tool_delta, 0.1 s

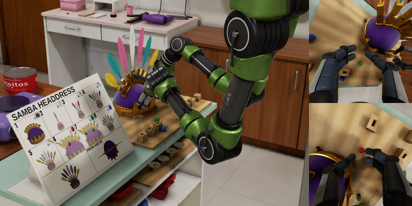R 39 750 1919, 0 98 20, 100 0 -2, 21, tips 0 -20 146, 12 19 147, -12 18 147. L -43 698 1697, -37 78 51, 33 -40 85, 21, tips 0 20 145, 12 -18 147, -12 -19 147. Base. Camera 816, 0 39 92, 100 0 0

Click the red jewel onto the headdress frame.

R500500500500500500499t500501500i500500500m500500500 L470493486519484503499i500500500m500500500 B500500500
